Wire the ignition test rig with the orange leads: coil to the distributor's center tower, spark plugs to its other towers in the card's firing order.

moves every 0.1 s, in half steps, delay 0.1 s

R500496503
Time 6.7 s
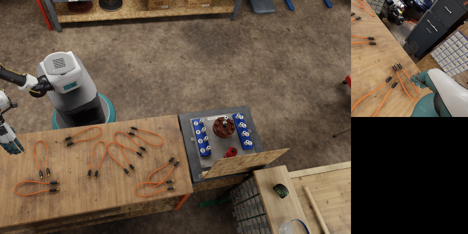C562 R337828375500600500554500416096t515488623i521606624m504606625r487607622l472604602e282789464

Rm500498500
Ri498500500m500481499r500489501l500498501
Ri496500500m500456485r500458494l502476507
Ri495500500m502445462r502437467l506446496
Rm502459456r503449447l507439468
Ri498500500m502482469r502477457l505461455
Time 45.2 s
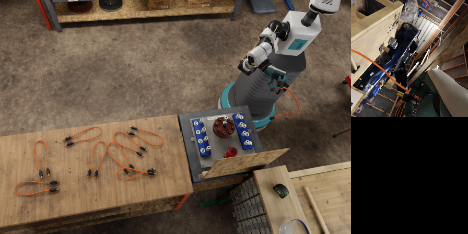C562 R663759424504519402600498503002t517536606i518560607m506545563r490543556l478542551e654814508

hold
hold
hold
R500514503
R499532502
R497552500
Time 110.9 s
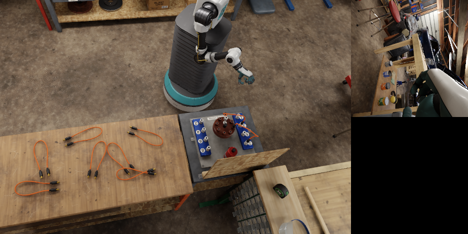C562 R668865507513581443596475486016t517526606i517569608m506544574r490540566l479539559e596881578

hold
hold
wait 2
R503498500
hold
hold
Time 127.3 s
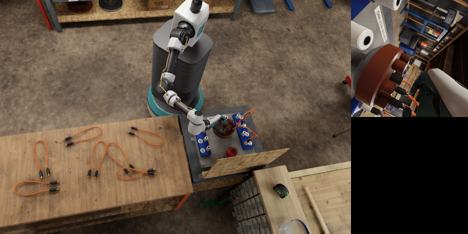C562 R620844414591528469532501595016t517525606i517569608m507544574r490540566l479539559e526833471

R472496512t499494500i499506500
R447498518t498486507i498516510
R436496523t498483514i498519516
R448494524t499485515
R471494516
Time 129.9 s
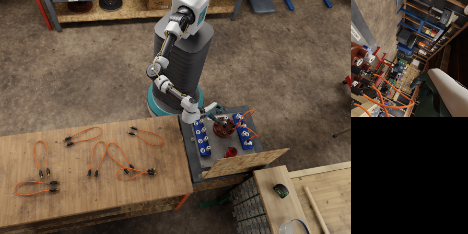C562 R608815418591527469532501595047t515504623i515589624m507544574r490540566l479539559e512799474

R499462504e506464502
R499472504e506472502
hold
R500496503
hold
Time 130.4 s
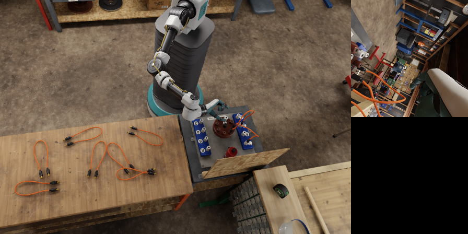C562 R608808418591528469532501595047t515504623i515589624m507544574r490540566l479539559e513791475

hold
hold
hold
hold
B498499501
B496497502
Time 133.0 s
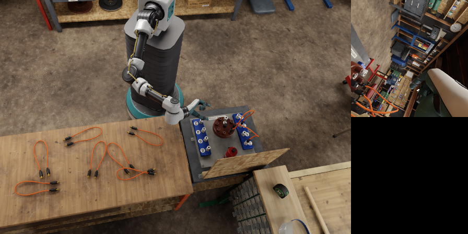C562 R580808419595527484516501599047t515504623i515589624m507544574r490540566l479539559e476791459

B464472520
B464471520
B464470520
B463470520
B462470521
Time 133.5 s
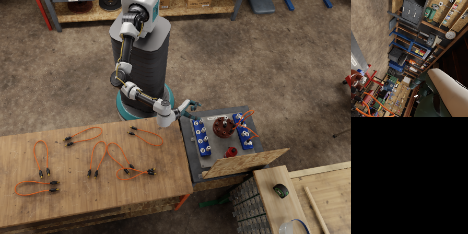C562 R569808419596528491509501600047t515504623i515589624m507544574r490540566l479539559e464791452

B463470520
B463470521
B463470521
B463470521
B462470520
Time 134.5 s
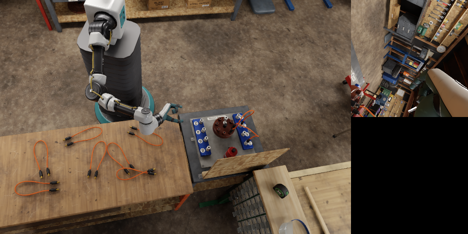C562 R543808414596528506493501600047t515504623i515589624m507544574r490540566l479539559e433791429

B467473518
B467474518
B468475518
B469476517
B471477516
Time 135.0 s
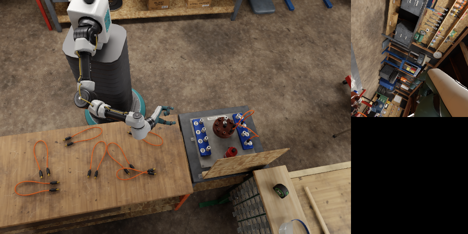C562 R533808411595527513486501599047t515504623i515589624m507544574r490540566l479539559e422791418

B472477515
B473478515
B475480514
B477482513
B478483512
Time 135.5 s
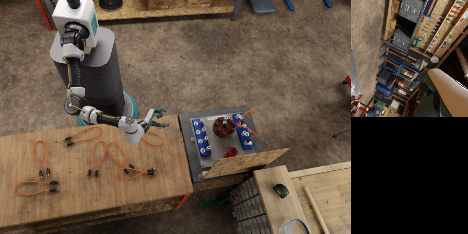C562 R524808407594527518481501598047t515504623i515589624m507544574r490540566l479539559e413791409

B480484511
B481485510
B483487509
B485488508
B487489507
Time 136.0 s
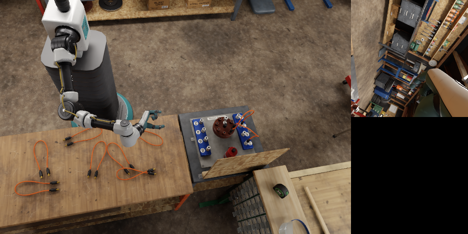C562 R518808405594527521477501597047t515504623i515589624m507544574r490540566l479539559e408791404

B489491506
B491493505
B493494504
B495496503
B497498502
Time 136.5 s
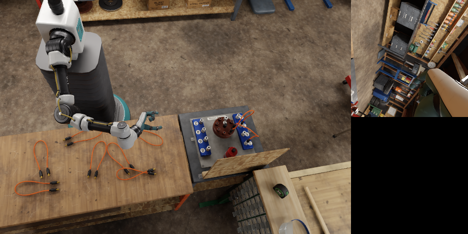C562 R515808403593527523475501597047t515504623i515589624m507544574r490540566l479539559e405791400

hold
hold
hold
hold
hold
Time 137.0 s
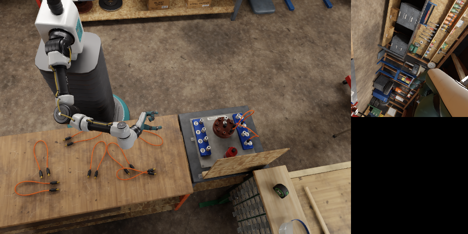C562 R515808404593528524475501597047t515504623i515589624m507544574r490540566l479539559e405791399

R492520511502500514500
R486544522506500529500
R481566533509500541500
R476576537508502550500
R472580539507504555500
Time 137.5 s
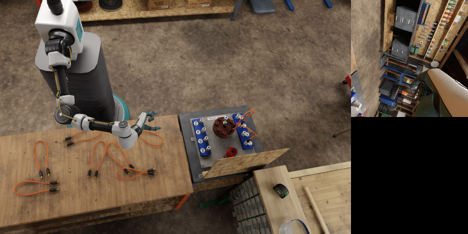C562 R512819408585546526476491597047t515504623i515589624m507544574r490540566l479539559e405796401

R470576538506506556500
R470574535506508556500
R469568532503510554500
R468564531500514554500
R466560530500516554500
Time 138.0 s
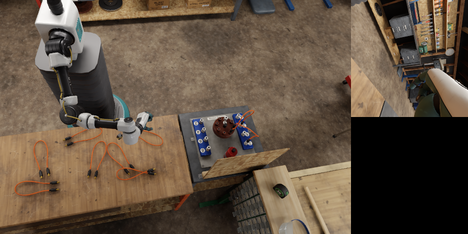C562 R504839415558577524489478597047t515504623i515589624m507544574r490540566l479539559e407803405

R466556530498518553500
R467552528497520552500
R467548528494524552500
R468544526495526551500
R468540526492526549500
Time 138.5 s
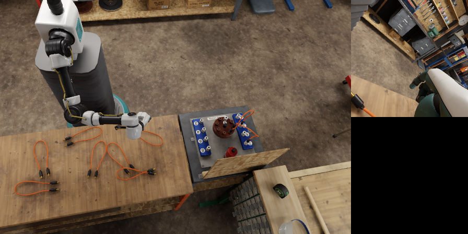C562 R495855422520597516516481597047t515504623i515589624m507544574r490540566l479539559e408812412

R471536523491528546500
R476528522491526540500
R483520517493520530500
R489508512495512516500
hold
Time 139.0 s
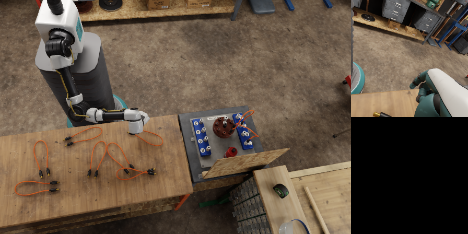C562 R487864427485599509541498591047t515504623i515589624m507544574r490540566l479539559e410820419

hold
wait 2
R499498502
R502498501
hold
R500498503
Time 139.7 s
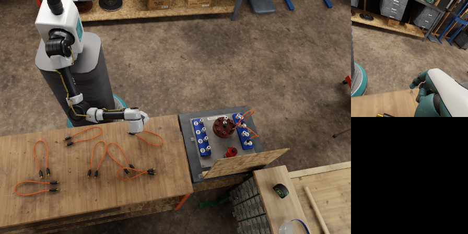C562 R486865427483598508543500590047t515504623i515589624m507544574r490540566l479539559e410820419

R499498502
hold
hold
R492512501500494500500
R486528502500488500500
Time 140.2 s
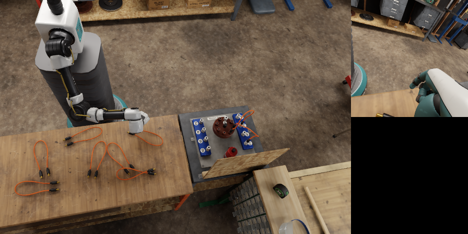C562 R486866427483598508542500591047t515504623i515589624m507544574r490540566l479539559e410821420

R482540504500484500500
R484542505500484500500
R489538502
R494530501
R496520492
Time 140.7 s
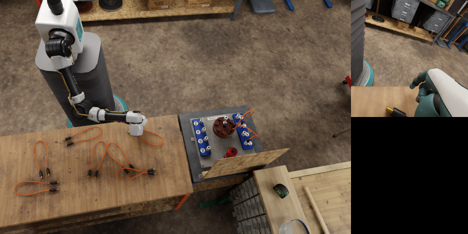C562 R483876427482598507533500595047t515504623i515589624m507544574r490540566l479539559e411824424

R493510485
R489502475
R486498468
R488496472
R493496485
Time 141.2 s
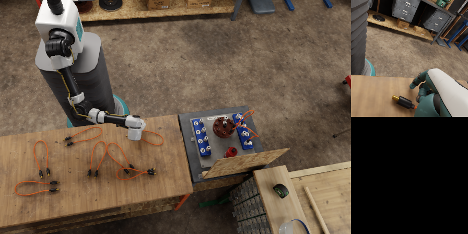C562 R481878421482598507533500594047t515504623i515589624m507544574r490540566l479539559e411822422

R499496502
R504496515
R503496517
hold
hold
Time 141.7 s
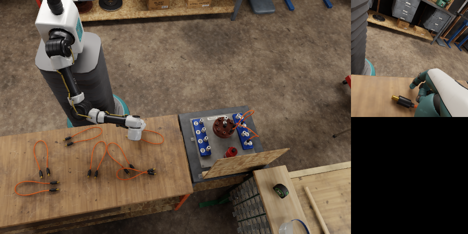C562 R481878422482598507533500594047t515504623i515589624m507544574r490540566l479539559e411822422

hold
hold
R500500503500498500500t500503495i500495492
R500504503500494500500t500505493
R499506502500494500500t499504493i500497492
R498506503500494500500t500505491i501497492
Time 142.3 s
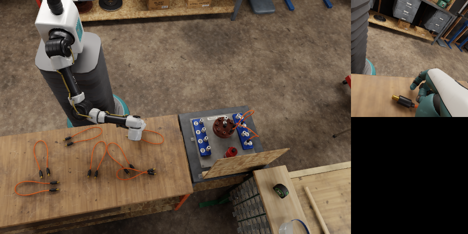C562 R481879422482598506531499595041t515508619i515584618m507544574r490540566l479539559e412823423

R496506502499492502500t501505492i501496493
R497506500497492500500t501505492i501495493
R499506502498494499500t501505495i501495497
R498504503500496500500t500504497i500495498
Rt500505499i500495500
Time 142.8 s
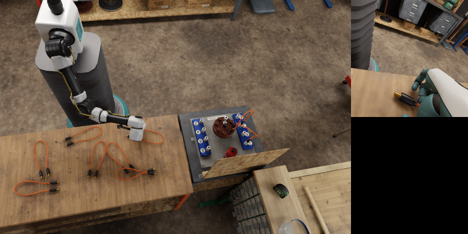C562 R481881422482598504525500597030t516515607i516578608m507544574r490540566l479539559e414824425

R497502500500498500500t500505500i500495500
Rt501504500i501495500
Rt501503500i501495500
Ri501495500
Rt500502500i500495500
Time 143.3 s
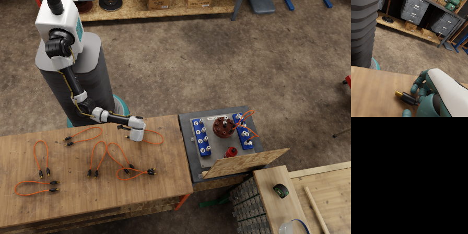C562 R481882422481598504524500597019t517522607i517569608m507544574r490540566l479539559e415824426

Rt500503500i500495500
R499500502500498500500t500504500i500495500
Rt501504500i501495500
Rt501504500i501495500
Rt501504500i501495500
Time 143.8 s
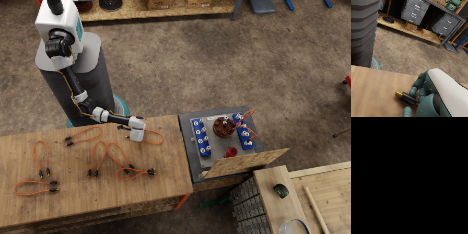C562 R481883422481598504523500597010t517527607i518561608m507544574r490540566l479539559e416824426

Rt500504500i500495500
Ri500499500
Rt501511494i502489493m500500499r500501499l500500499
Rt503523486i505479484m500500497r500500497l501500497
R499496502t504530478i507472475
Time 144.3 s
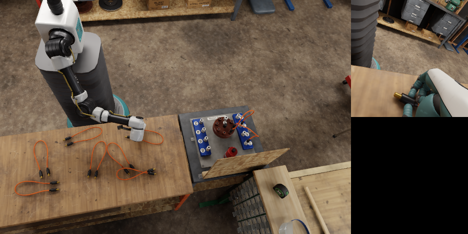C562 R481883422481598504523500597004t518532606i518558608m507544573r490540565l479539559e416824426

R498486503t504528480i507473476m500500497r500500497l501501497
R498476503501500498500t504530480i508471475m500500497r500500497l501500497
R500466503501498491500t504529480m500500497r500500497l500500498
R504458505504498481500m500500497r500500497l500500498
R505452511509496464500
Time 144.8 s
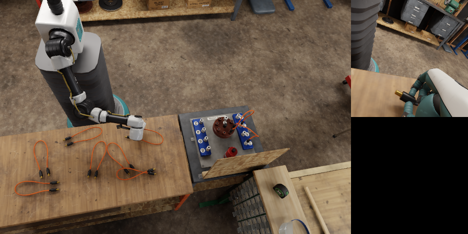C562 R481878422485599505522498598001t518535605i518559608m507544568r491540560l479539555e414823424

R507448515514494451500i508469474m500500497r500501497l500501498
R510448517516492445500
R511450518515492442500t503527480m500500497l500501498
R511450518515490442500m500501498r499501499l500501499
R513448517515488442500
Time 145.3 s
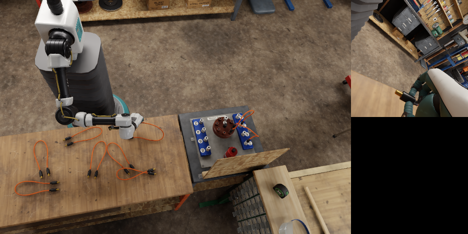C562 R485866426528594517511480597001t518535605i518559608m507544564r491541557l479540552e397813410

R514446518514484443500
R514442518513480445500m500501499r500502499l500501499
R516440519512476447500
R516440519512474447500
R516440522512472447500
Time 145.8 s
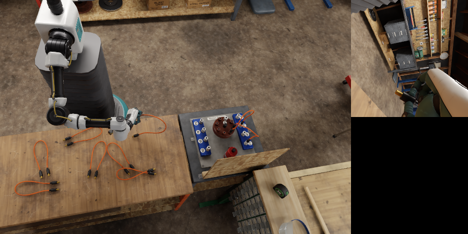C562 R490851431565568535481470594002t518535605i518559608m507545563r490543556l478542551e391801402

R516436522510472445500
R516428519504470446500
R514418518499470447500
R514408518496470448500
R514406515493472452500
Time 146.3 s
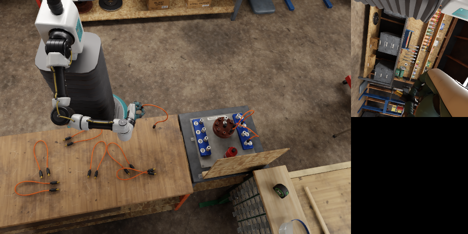C562 R495829437576528558443486581002t518535605i518559608m507545562r490543556l478542551e398801402

R520400503485476467500
R528396488475484484500
R534390478465494497500
R533386472458504504500
R531382471454514506500
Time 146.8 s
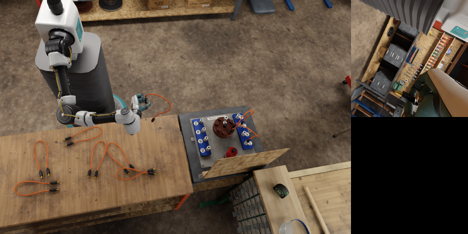C562 R501805434573530562433511573002t518535605i518559608m507545562r490543556l478542551e406796401

R528382471453522503500
R523386475454532499500t503527481i508469472
R521390478456538495500
R515396483463544490500
R514406488469548488500
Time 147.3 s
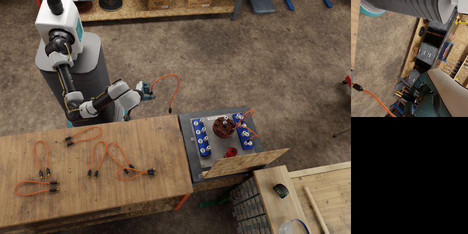C562 R509777425583549525452541577002t518535605i518560607m507545562r490543556l478542551e418787402

R510412490476554482500
R508420493483554480500
R502426497488556476500
R501434498493554475500
R500438500499554474500
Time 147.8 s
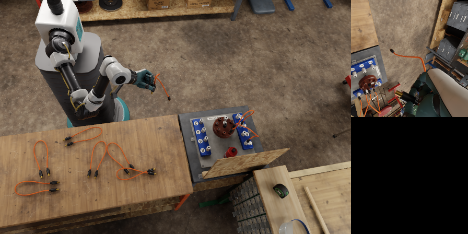C562 R511754420590533471504559580002t517535605i518560607m507545562r490543556l478542551e429788407

R500444500502550474500
R500466503503532482500
R499486504500514493500
R499496502
R497496500
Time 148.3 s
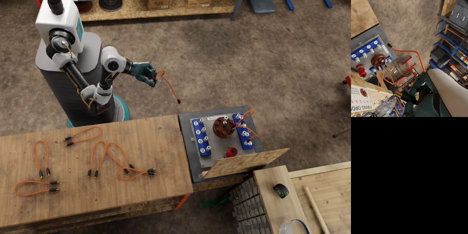C562 R511747419584523450530556577002t517535605i518560607m507545562r490543556l478542551e438791416

hold
hold
R498478506504518488500
R498462506508536476500t504526482i508468472
R497454508514544471500
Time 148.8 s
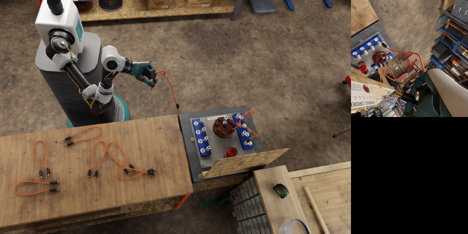C562 R510744418579518441543551574002t517535605i518560607m507545562r490543556l478542551e444794423

R494456508517544470500
R492458507518544469500
R490458507519544467500
R485460507523544465500
R484462508525542466500
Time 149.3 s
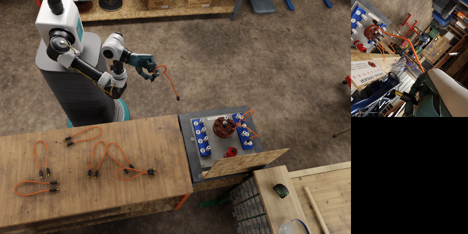C562 R508733419556512418579522557002t517535605i518560607m507545562r490543556l478542551e459795449

R484468508522536469500
R486476509519530474500
R490486507
R495492504502506494500
hold
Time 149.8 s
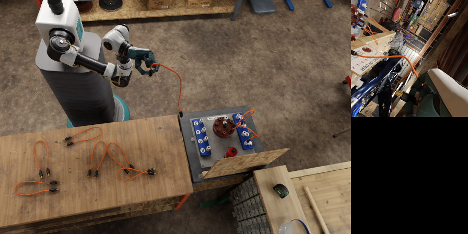C562 R505729420541515410591501542002t518535605i518560607m507545562r490543556l478542551e463794462

hold
hold
R498496506
hold
R497496508500500500500
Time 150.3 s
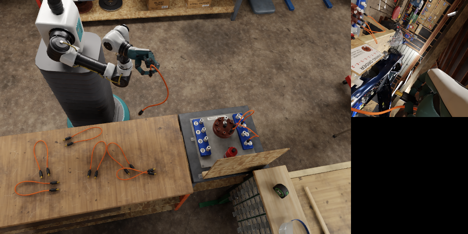C562 R505729419541515410591500541002t518535605i518560607m507545562r490543556l478542551e463794462

hold
hold
hold
R498496503
hold
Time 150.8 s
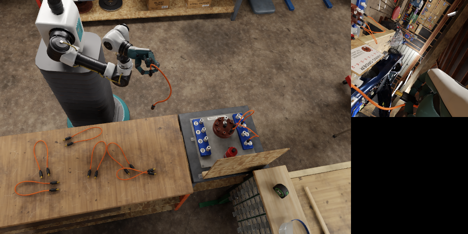C562 R505729420541515410591500541002t518535605i518560607m507545562r490543556l478542551e464794463

hold
hold
hold
Rt503526483i508468471
B502502499
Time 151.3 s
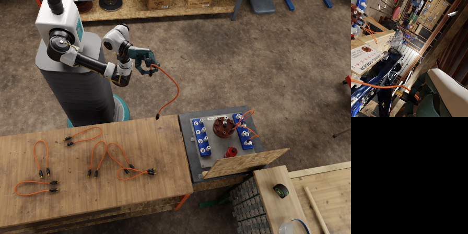C562 R505729420541515410591500541002t518535605i518560607m507545562r490543556l478542551e464794463

B505506496
B509512493
B513517490
B518522488
B522526485
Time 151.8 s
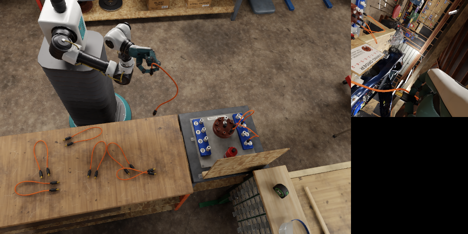C562 R507729422539515409592500539002t517535605i518560607m507545562r490543556l478542551e466794467

B525531482
B528534479
B532538477
B535542475
B538546473
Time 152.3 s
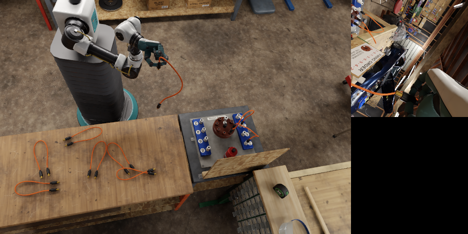C562 R514729431532515406595500532002t517535605i518560607m507545562r490543556l478542551e477794477

B540547472
B543550470
B545553468
B546555467
B546555467
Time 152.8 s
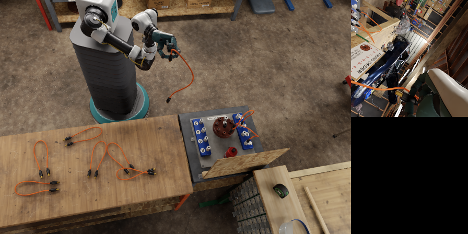C562 R528729443521515403598500521002t517535605i518560607m507545562r490543556l478542551e494794492

B547556467
B547556467
B547556466
B548556466
B547555467
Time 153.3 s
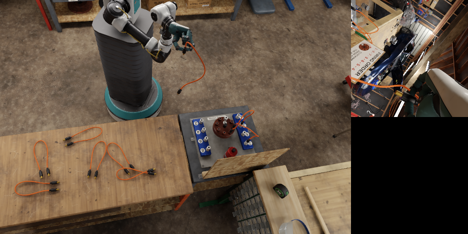C562 R545729456507515401600500508002t517535605i518560607m507545562r490543556l478542551e521794510

B546554468
B544552469
B542550470
Rt504526484i508468470 B539547472
B537545473
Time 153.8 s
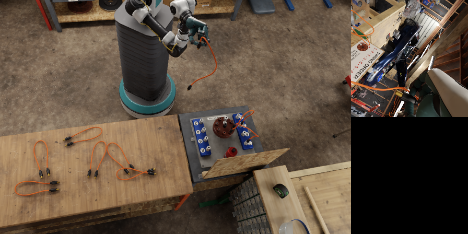C562 R560729464497515401600500497002t517535605i518560607m507545562r490543556l478542551e539794519

B534541475
B531537478
B528534480
B525530482
B521525485
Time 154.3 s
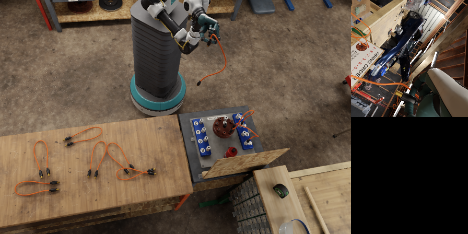C562 R574729470488515402599500488002t517535605i518560607m507545562r490543556l478542551e559794527

B517520488
B512516491
B508511494
B504506497
hold
